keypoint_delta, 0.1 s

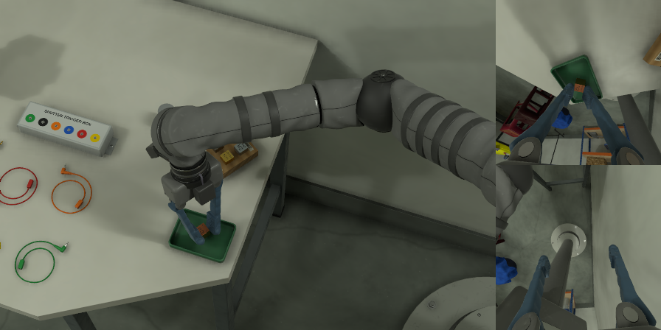R 426 1097 786, 0 100 0, 25 0 97, 124. L -83 1397 609, 11 95 -29, 79 9 60, 19. Camera 1433, 0 88 47, 100 0 0

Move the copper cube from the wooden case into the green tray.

L500503500496500497504500503
